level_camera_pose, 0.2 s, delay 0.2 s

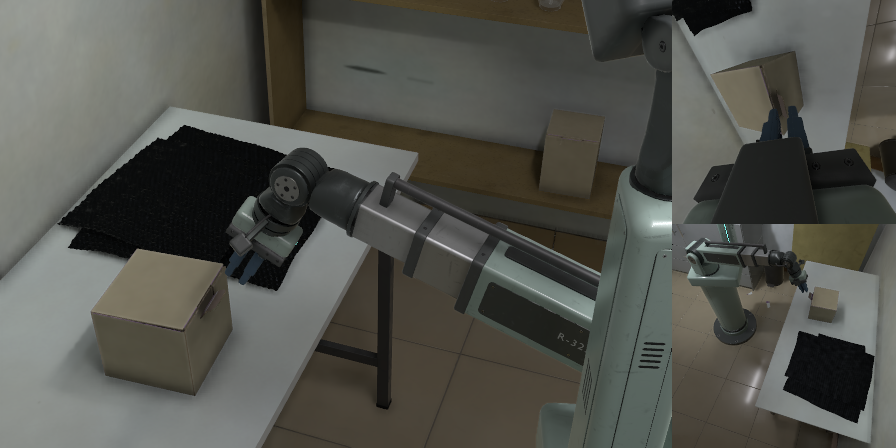R -165 974 1152, -45 88 14, 83 47 -30, 14. Camera 1922, -1 61 79, 100 2 0
R459743538455588514583547470014

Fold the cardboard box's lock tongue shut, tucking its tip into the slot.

R454747536455588514584547474014
